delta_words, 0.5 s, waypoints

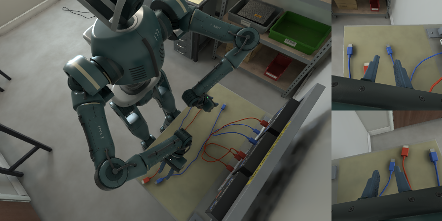R -78 863 146, -41 76 -50, -77 1 64, 33. L 171 833 485, 59 74 33, 49 -1 -87, 33. Base. Camera 945, -7 88 47, 100 8 0

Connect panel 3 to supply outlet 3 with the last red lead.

R left 60 down 27 away 1 tipaway 1 cw 23 L left 55 down 55 away 8 tipnear 1 ccw 18 B500500500
